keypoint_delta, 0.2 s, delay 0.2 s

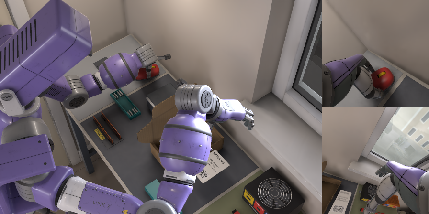R 138 1041 699, 0 100 0, 94 0 35, 96, tips 15 -12 123, 21 106 124, 4 106 125, -13 107 122. L -112 1391 1217, 2 100 0, 29 0 -96, 36, tips 14 -13 124, 13 -82 125, 6 -45 63, -10 -43 56. Base. Camera 2200, -3 80 59, 100 4 0

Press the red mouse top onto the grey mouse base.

R501500501499500500499501500 L500515501494500512503501484t504452483i508549483m500501501r500501500 B500500500
